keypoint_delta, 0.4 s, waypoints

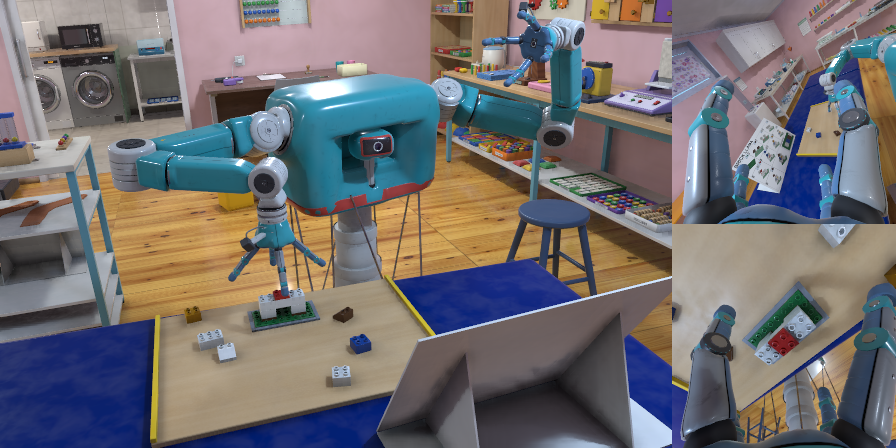R -151 545 1087, 0 100 1, -26 -1 97, 126, tips 0 -72 124, 96 0 109, 0 71 124, -95 0 110. L 378 140 1301, -74 7 -66, -66 -21 72, 126, tips 0 73 123, 73 0 123, 0 -73 123, -73 0 123. Base. Camera 658, -2 37 93, 100 6 0

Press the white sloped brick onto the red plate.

R497496497497500514505501484t500511499i501500499m500489499r498500498 L500500500 B500500500
